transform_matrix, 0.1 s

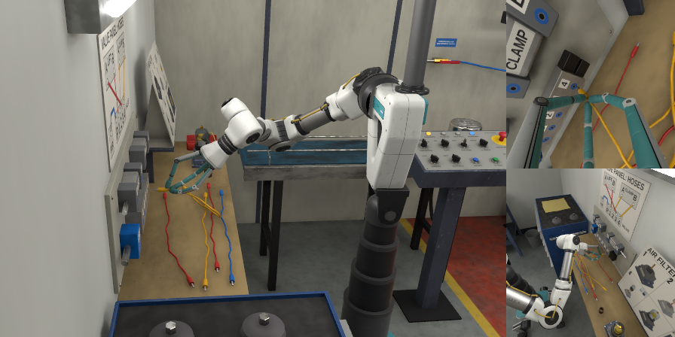R 636 -32 991, 74 6 -67, -67 -6 -74, 8, tips 0 -18 199, 6 -2 197, -6 -3 197. Base. Camera 427 1265 1656, -2 -91 -41, -100 0 4
matrix: 0.086 -0.667 0.740 0.636 -0.996 -0.060 0.061 -0.032 0.004 -0.742 -0.670 0.991; gripper: 0.008; thumb: 0.000 -0.018 0.199; index: 0.006 -0.002 0.197; middle: -0.006 -0.003 0.197
base: 0.000 0.000 0.000

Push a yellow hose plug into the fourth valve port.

matrix: 0.129 -0.661 0.739 0.645 -0.992 -0.083 0.099 -0.029 -0.004 -0.746 -0.666 0.991; gripper: 0.014; thumb: 0.000 -0.017 0.199; index: -0.010 -0.005 0.190; middle: 0.010 -0.005 0.190
